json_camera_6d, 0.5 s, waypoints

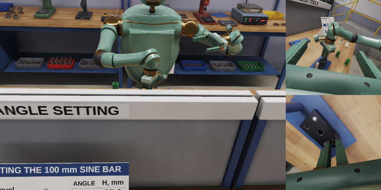R 31 -4 1334, -5 85 53, -43 46 -78, 11. L 302 -258 1295, -92 24 -31, -39 -61 69, 110. Base. Camera 806, 4 -85 -53
{"right": {"position": [0.031, -0.004, 1.334], "rotation": [0.900, 0.264, -0.346, -0.433, 0.459, -0.776], "gripper": 0.011}, "left": {"position": [0.302, -0.258, 1.295], "rotation": [0.027, -0.759, -0.650, -0.394, -0.606, 0.691], "gripper": 0.110}, "base": [0.000, 0.000, 0.000]}

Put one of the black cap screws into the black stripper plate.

{"right": {"position": [0.030, 0.020, 1.348], "rotation": [0.901, 0.264, -0.345, -0.432, 0.459, -0.776], "gripper": 0.000}, "left": {"position": [0.302, -0.258, 1.295], "rotation": [0.027, -0.759, -0.650, -0.394, -0.606, 0.691], "gripper": 0.110}, "base": [0.000, 0.000, 0.000]}
